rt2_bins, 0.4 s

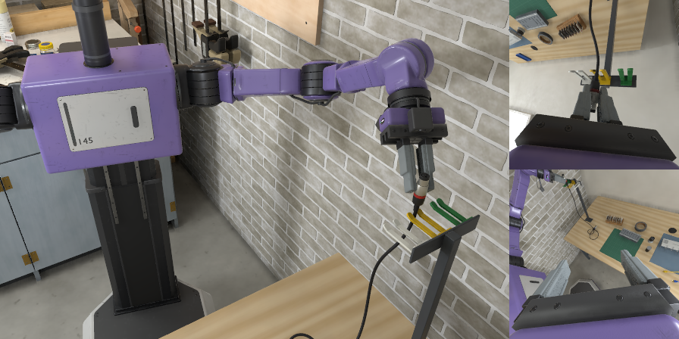R 426 -185 608, 37 66 -66, 84 -54 -8, 94. L 658 481 453, 74 -17 -65, 22 98 0, 17. Base. Camera 1177 59 929, -78 22 -59, 27 96 1

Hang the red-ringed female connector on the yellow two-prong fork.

0 128 128 128 128 128 128 0 145 133 124 128 128 128 254 128 128 128
